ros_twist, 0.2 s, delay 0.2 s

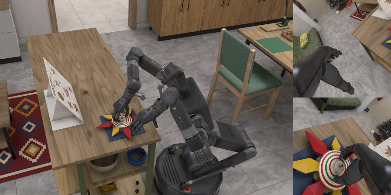R 518 -12 838, 0 0 -100, 86 51 0, 54, tips 15 11 124, 24 78 125, 7 83 125, -10 40 62, -22 40 57. L 460 327 1082, 0 0 -100, -100 0 0, 96, tips 15 12 123, 21 -106 124, 4 -106 125, -13 -107 122, -28 -104 102. Base. Camera 719 1315 2103, -20 -75 -63, -98 21 5

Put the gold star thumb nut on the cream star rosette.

right_twist: {linear: {x: 0.127, y: -0.217, z: 0.010}, angular: {x: -0.01, y: -0.01, z: -0.46}}
right_gripper: {position: 0.049}
right_thumb: {thumb_x: 0.000, thumb_y: 0.000, thumb_z: 0.000}
right_index: {index_x: 0.000, index_y: 0.000, index_z: 0.000}
right_middle: {middle_x: 0.000, middle_y: -0.005, middle_z: 0.000}
right_ring: {ring_x: 0.000, ring_y: 0.000, ring_z: 0.000}
right_little: {little_x: 0.001, little_y: -0.002, little_z: 0.005}
left_twist: {linear: {x: -0.001, y: -0.003, z: 0.001}, angular: {x: 0.00, y: 0.00, z: 0.00}}
left_gripper: {position: 0.096}
left_thumb: {thumb_x: 0.000, thumb_y: 0.000, thumb_z: 0.000}
left_index: {index_x: 0.000, index_y: 0.000, index_z: 0.000}
left_middle: {middle_x: 0.000, middle_y: 0.000, middle_z: 0.000}
left_ring: {ring_x: 0.000, ring_y: 0.000, ring_z: 0.000}
left_little: {little_x: 0.000, little_y: 0.000, little_z: 0.000}
cmd_vel: {linear: {x: 0.000, y: 0.000}, angular: {z: 0.00}}
